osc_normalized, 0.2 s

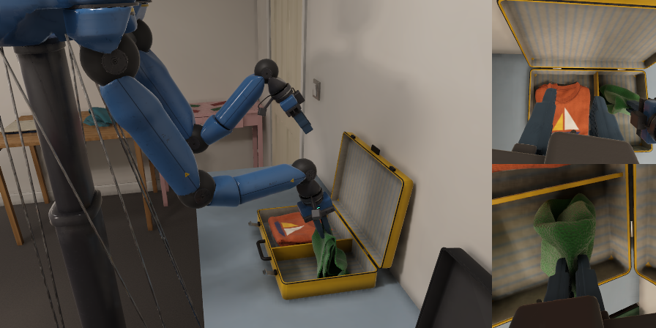R 599 -77 151, 32 0 -95, 95 -1 32, 10. L 599 127 426, 57 -10 -82, -17 -98 0, 39. Base. Camera 225 -1051 831, 13 91 -40, 99 -16 -4

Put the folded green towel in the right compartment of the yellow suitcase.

[-0.062, 0.002, -0.074, 0.004, -0.022, -0.001, 0.88, 0.000, 0.000, 0.000, 0.000, 0.000, 0.000, 0.18, 0.000, 0.000, 0.000]
